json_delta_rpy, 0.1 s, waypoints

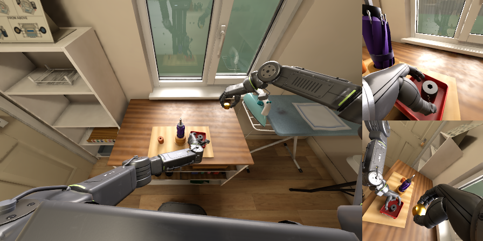R 557 -179 351, 0 1 -100, 26 97 1, 22, tips 12 21 104, 20 55 105, 5 56 105, -8 36 47, -18 35 42. L 541 -77 53, 49 -50 -71, -71 -71 1, 63, tips 12 -2 104, 20 -77 106, 5 -77 105, -8 -34 55, -18 -33 48. Base. Head 5 52. Camera 130 3 762, 61 5 -79, 8 -100 0

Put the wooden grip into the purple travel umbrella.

{"right": {"position": {"x": -0.2, "y": 1.0, "z": 0.3}, "rotation": {"roll": -0.1, "pitch": 0.0, "yaw": 0.0}, "grip": 0.08, "thumb": {"thumb_x": 0.2, "thumb_y": 14.0, "thumb_z": -3.0}, "index": {"index_x": -1.1, "index_y": -8.0, "index_z": -1.9}, "middle": {"middle_x": 0.0, "middle_y": -8.0, "middle_z": -3.0}, "ring": {"ring_x": -0.2, "ring_y": -0.2, "ring_z": -0.1}, "little": {"little_x": 0.7, "little_y": -0.9, "little_z": 0.8}}, "left": {"position": {"x": -33.8, "y": 29.0, "z": 39.6}, "rotation": {"roll": -0.1, "pitch": 0.0, "yaw": 0.0}, "thumb": {"thumb_x": 0.1, "thumb_y": 0.3, "thumb_z": 0.1}, "index": {"index_x": 0.9, "index_y": -0.9, "index_z": -0.4}, "middle": {"middle_x": 0.0, "middle_y": -0.2, "middle_z": 0.0}, "ring": {"ring_x": 0.0, "ring_y": 0.3, "ring_z": 0.2}, "little": {"little_x": 0.4, "little_y": 0.1, "little_z": 2.4}}, "base": {"forward": 0.4, "left": -0.8, "turn_left": 0.0}, "head": {"pan": -0.9, "tilt": -0.1}}
